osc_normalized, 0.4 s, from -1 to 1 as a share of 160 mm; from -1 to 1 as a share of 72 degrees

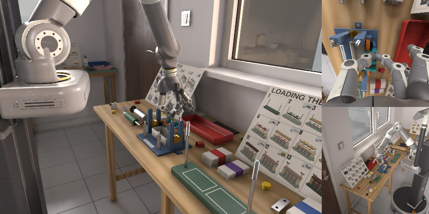R 496 202 107, 8 2 -100, 95 29 8, 0, tips 0 -10 175, 30 94 176, 0 6 177, -30 95 176. Base. Camera 236 -723 463, 21 92 -32, 98 -22 2

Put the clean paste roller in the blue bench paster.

[0.001, -0.005, 0.060, 0.000, 0.000, 0.000, 1.00, 0.000, 0.000, 0.000, 0.000, 0.000, 0.000, 0.000, 0.000, 0.000, 0.000, 0.000, 0.000, 0.000, 0.000, 0.000]
